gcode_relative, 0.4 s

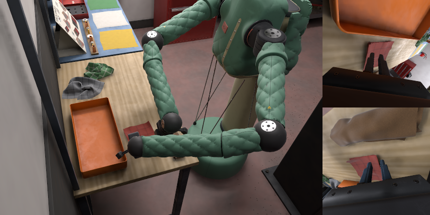R 659 385 912, 11 -34 -93, 4 94 -34, 23. L 783 383 917, -9 -64 -76, 7 -77 64, 13. Base. Camera 966 1176 2011, -25 -65 -72, -95 31 5

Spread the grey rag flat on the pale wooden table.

T1 G91 G1 X-7.3 Y-36.1 Z40.3 A5.7 B-0.3 C0.7 S28.3
T2 G91 G1 X4.3 Y1.0 Z38.4 A7.8 B1.6 C4.9 S39.7
M100 (base) 0.0 -0.1 0.0
